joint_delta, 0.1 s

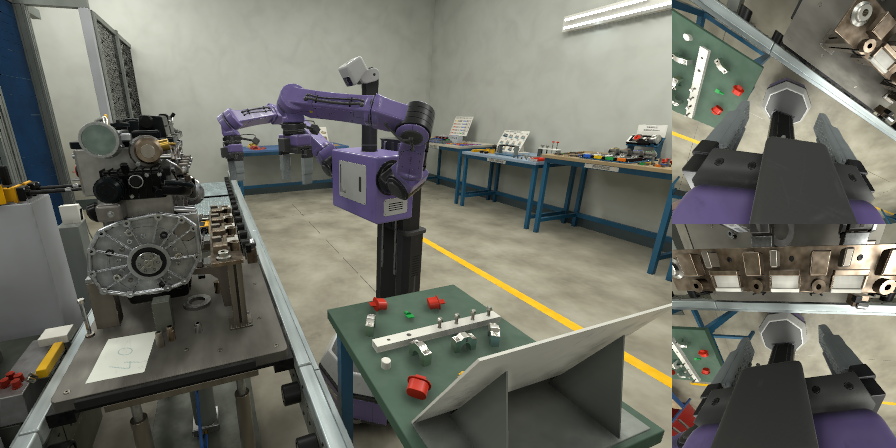R joints 150 32 37 88 -7 -97 59, 519 -207 353, 0 12 -99, 1 -99 -12, 94. L joints 151 43 57 99 91 120 -163, 443 204 406, 0 0 -100, 21 -98 0, 94. Torso joints 666. Base. Camera 833 1157 587, -46 -84 -30, -88 48 -2

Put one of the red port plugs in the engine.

R458539531523500605455500 L492533462487470489642488 B500500500
